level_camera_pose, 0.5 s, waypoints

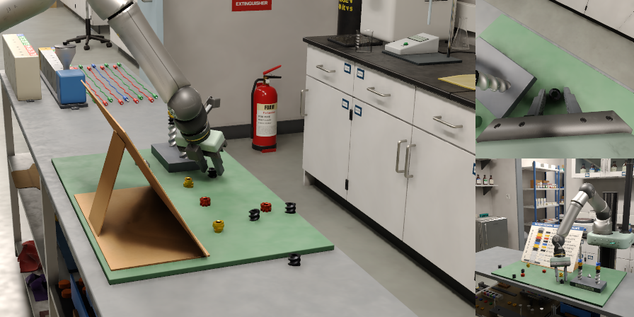R -55 627 1799, 26 85 47, 87 0 -48, 35. Base. Camera 661, 0 32 95, 100 -1 0
R486657700526585547587500452035 B500500500

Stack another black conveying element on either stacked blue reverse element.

R486658700526585547587500451000
